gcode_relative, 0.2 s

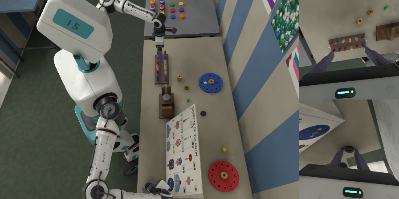R 24 -509 17, -14 48 -86, -96 -28 0, 46. L 510 106 187, -1 0 -100, -56 -83 0, 128. Base. Camera 43 -692 1226, 19 46 -87, 85 -52 -8

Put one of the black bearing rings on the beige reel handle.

T1 G91 G1 X0.0 Y0.0 Z0.0 A0.0 B0.0 C0.0 S26.0
